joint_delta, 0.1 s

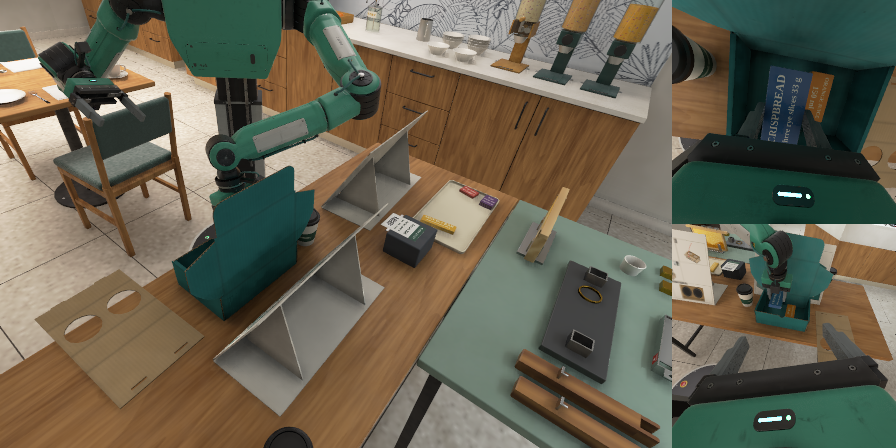R joints -21 40 20 143 -101 62 -43, 406 -250 1111, 56 69 -45, 83 -50 26, 110. L joints 72 17 -98 86 -119 82 119, 608 45 903, 18 17 -97, 70 -71 1, 55. Torso joints 763. Base. Camera 1345 119 1529, -76 17 -63, 15 99 8

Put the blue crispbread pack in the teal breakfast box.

L488497495483490485494496 B500500500
